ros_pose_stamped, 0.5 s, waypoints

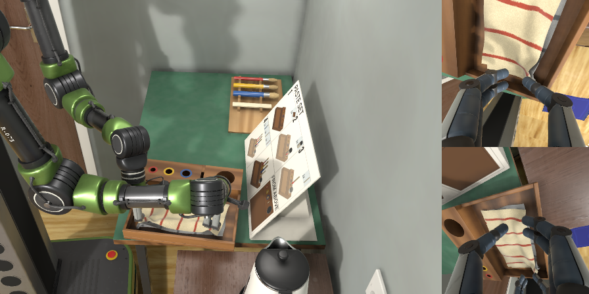R 539 -215 91, 4 19 -98, -40 -90 -19, 23, tips 0 -21 146, 12 19 146, -12 19 146. L 336 -149 65, 5 21 -98, -6 -97 -22, 22, tips 0 20 145, 12 -19 147, -12 -19 146. Base. Camera 434 -948 1017, 11 73 -67, 99 -12 3
right_pose: {position: {x: 0.5385, y: -0.2154, z: 0.0914}, orientation: {x: -0.974, y: 0.204, z: -0.001, w: 0.099}}
right_gripper: {position: 0.0227}
right_thumb: {thumb_x: 0.0000, thumb_y: -0.0206, thumb_z: 0.1456}
right_index: {index_x: 0.0115, index_y: 0.0190, index_z: 0.1465}
right_middle: {middle_x: -0.0115, middle_y: 0.0194, middle_z: 0.1464}
left_pose: {position: {x: 0.3359, y: -0.1489, z: 0.0645}, orientation: {x: -0.993, y: 0.032, z: -0.022, w: 0.109}}
left_gripper: {position: 0.0225}
left_thumb: {thumb_x: 0.0000, thumb_y: 0.0204, thumb_z: 0.1453}
left_index: {index_x: 0.0115, index_y: -0.0193, index_z: 0.1469}
left_middle: {middle_x: -0.0115, middle_y: -0.0190, middle_z: 0.1465}
base: {forward: 0.0000, left: 0.0000, turn_left: 0.000}

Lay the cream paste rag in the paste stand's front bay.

right_pose: {position: {x: 0.5393, y: -0.2151, z: 0.0996}, orientation: {x: -0.974, y: 0.204, z: 0.000, w: 0.100}}
right_gripper: {position: 0.0228}
right_thumb: {thumb_x: 0.0000, thumb_y: -0.0210, thumb_z: 0.1461}
right_index: {index_x: 0.0115, index_y: 0.0191, index_z: 0.1464}
right_middle: {middle_x: -0.0115, middle_y: 0.0193, middle_z: 0.1460}
left_pose: {position: {x: 0.3318, y: -0.1504, z: 0.0433}, orientation: {x: -0.993, y: 0.032, z: -0.022, w: 0.110}}
left_gripper: {position: 0.0228}
left_thumb: {thumb_x: 0.0000, thumb_y: 0.0211, thumb_z: 0.1456}
left_index: {index_x: 0.0115, index_y: -0.0197, index_z: 0.1466}
left_middle: {middle_x: -0.0115, middle_y: -0.0187, middle_z: 0.1465}
base: {forward: 0.0002, left: 0.0004, turn_left: 0.000}
